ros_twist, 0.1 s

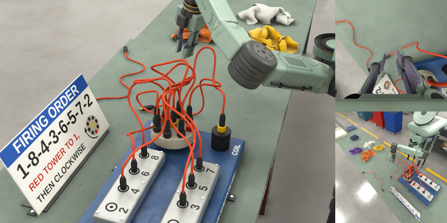R 689 43 218, 19 -2 -98, -93 32 -19, 28. Base. Camera 144 1297 911, 36 -74 -57, -90 -43 0

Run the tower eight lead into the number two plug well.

twist: {linear: {x: 0.141, y: 0.119, z: -0.199}, angular: {x: 0.58, y: 0.10, z: -0.84}}
gripper: {position: 0.028}
cmd_vel: {linear: {x: 0.000, y: 0.000}, angular: {z: 0.00}}
